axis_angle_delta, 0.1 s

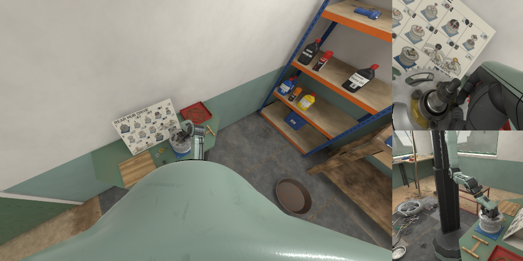R 606 45 141, 7 4 -100, 91 41 7, 0, tips 22 42 128, 24 69 131, 8 53 81, -13 49 72. Base. Head -3 58. Camera 99 -3 992, 53 -3 -85, -5 -100 0

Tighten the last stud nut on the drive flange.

position: -0.1 0.0 -0.1; rotation: -0.03 -0.04 -1.00 11.7; thumb: 0.1 0.7 -0.3; index: 0.2 -0.8 -0.4; middle: 0.0 0.0 -0.2; ring: 0.0 0.1 -0.2
base: 0.0 0.0 0.0
